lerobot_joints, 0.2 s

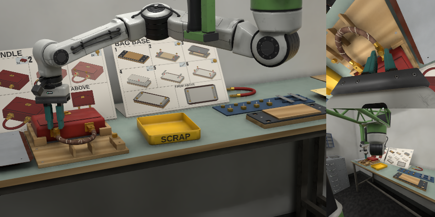R joints -26 101 -109 69 108 -77 128, 735 519 67, -1 0 -100, 60 80 -1, 22. Torso joints 294. Base. Camera -758 1048 563, 82 -50 -28, -53 -85 -4
{"j1.pos": -26.4, "j2.pos": 100.7, "j3.pos": -109.3, "j4.pos": 68.7, "j5.pos": 107.7, "j6.pos": -76.6, "j7.pos": 128.2, "grip.pos": 24, "t1.pos": 293.7, "forward.pos": 0.0, "left.pos": 0.0, "turn_left.pos": 0.0}

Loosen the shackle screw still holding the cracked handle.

{"j1.pos": -26.4, "j2.pos": 99.9, "j3.pos": -109.5, "j4.pos": 68.9, "j5.pos": 106.9, "j6.pos": -75.8, "j7.pos": 128.5, "grip.pos": 24, "t1.pos": 293.8, "forward.pos": 0.1, "left.pos": 0.0, "turn_left.pos": 0.0}
